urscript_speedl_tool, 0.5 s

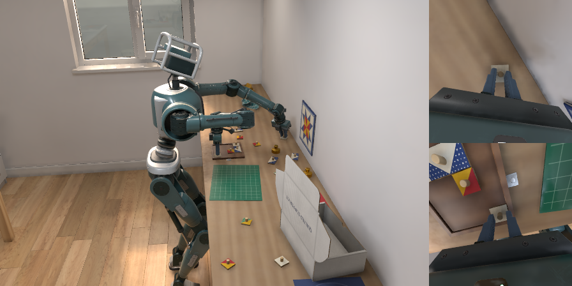R -12 988 1924, 0 100 0, 1 0 -100, 25. L 402 998 2146, 27 91 30, 75 0 -66, 18. Base. Camera 1026, -1 44 90, 100 3 0

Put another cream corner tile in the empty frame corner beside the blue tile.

speedl(in_tool([0.035, 0.146, -0.057, -0.01, 0.07, 0.08]), a=5) # right
rq_move(196) # right
speedl(in_tool([-0.002, -0.001, 0.002, 0.00, 0.00, 0.00]), a=5) # left
rq_move(254) # left
set_base([0.000, 0.000, 0.000])
